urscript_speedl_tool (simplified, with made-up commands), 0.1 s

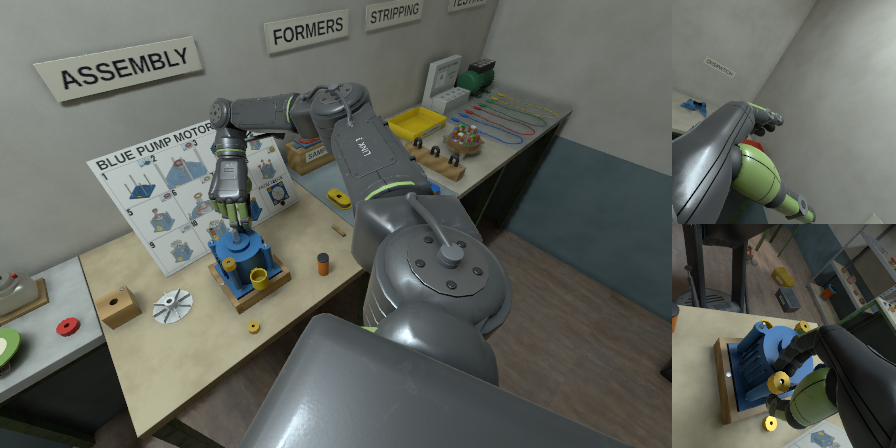R -205 469 475, 0 100 -8, 4 -8 -100, 30, tips 14 24 124, 24 69 125, 6 69 125, -10 40 64, -21 39 58. L -516 18 -209, -75 16 64, 66 29 69, 96, tips 15 12 123, 21 -106 124, 4 -106 125, -13 -107 122, -28 -104 102. Base. Head -65 45. Camera 1429, 0 71 70, 100 0 0

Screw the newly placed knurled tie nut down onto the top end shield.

right: speedl(in_tool([-0.005, 0.002, -0.005, -0.02, 0.02, -0.30]), a=5)
right: rq_move(175)
right: set_thumb([0.000, 0.000, 0.000])
right: set_index([0.000, 0.000, 0.000])
right: set_middle([0.000, 0.000, 0.000])
right: set_ring([0.000, 0.000, 0.000])
right: set_little([0.002, -0.001, 0.011])
left: speedl(in_tool([-0.002, -0.003, -0.002, 0.00, 0.00, 0.00]), a=5)
left: rq_move(0)
left: set_thumb([0.000, 0.000, 0.000])
left: set_index([0.000, 0.000, 0.000])
left: set_middle([0.000, 0.000, 0.000])
left: set_ring([0.000, 0.000, 0.000])
left: set_little([0.000, 0.000, 0.000])
set_base([0.000, 0.000, 0.00])
set_head([0.00, 0.00])
